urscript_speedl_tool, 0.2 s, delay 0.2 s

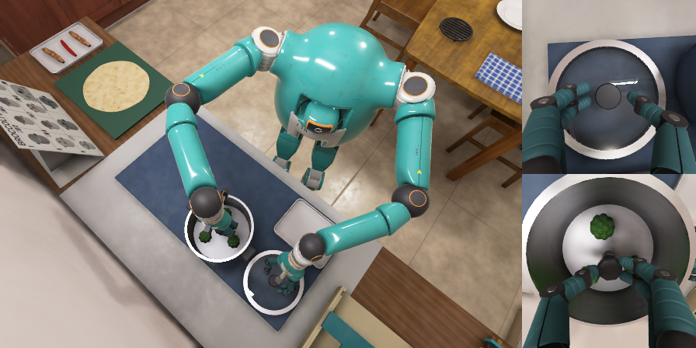R -90 853 191, 4 100 -2, 95 -4 -32, 27, tips 0 -22 145, 12 22 146, -12 22 146. L 86 977 49, -36 88 -31, -68 -1 74, 51, tips 0 34 145, 12 -33 147, -12 -33 147. Base. Camera 1028, 4 92 40, 100 -4 0

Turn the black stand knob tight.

speedl(in_tool([0.000, 0.000, 0.000, 0.00, 0.00, 0.00]), a=5) # right
rq_move(175) # right
set_thumb([0.000, -0.021, 0.001]) # right
set_index([0.000, 0.026, 0.001]) # right
set_middle([0.000, 0.023, 0.001]) # right
speedl(in_tool([0.000, 0.000, 0.000, 0.00, 0.00, 0.00]), a=5) # left
rq_move(152) # left
set_thumb([0.000, 0.000, 0.000]) # left
set_index([0.000, 0.000, 0.000]) # left
set_middle([0.000, 0.000, 0.000]) # left
set_base([0.000, 0.000, 0.00])
